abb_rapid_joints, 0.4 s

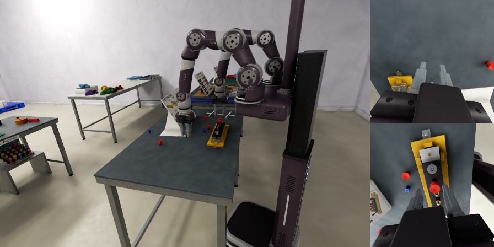R joints -19 22 46 99 1 12 88, 359 -84 135, 1 1 -100, -94 -34 -1, 44. L joints 15 26 45 96 1 13 79, 375 275 123, 0 0 -100, 100 9 0, 27. Torso joints 866. Base. Camera -249 1032 569, 59 -72 -36, -79 -61 -7
T_ROB_R: MoveAbsJ [-19.1,21.9,46.0,99.3,1.1,12.3,88.1], vmax, fine, tool0;
T_ROB_R: g_MoveTo 44.0;
T_ROB_L: MoveAbsJ [15.4,25.7,44.9,96.4,1.0,12.9,79.0], vmax, fine, tool0;
T_ROB_L: g_MoveTo 26.9;
Set_torso [866.2];
Set_base [0.0,0.0,0.0];

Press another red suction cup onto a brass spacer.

T_ROB_R: MoveAbsJ [-8.7,32.0,40.7,87.2,0.2,19.9,78.4], vmax, fine, tool0;
T_ROB_L: MoveAbsJ [15.4,25.7,44.9,96.4,0.9,12.9,79.1], vmax, fine, tool0;
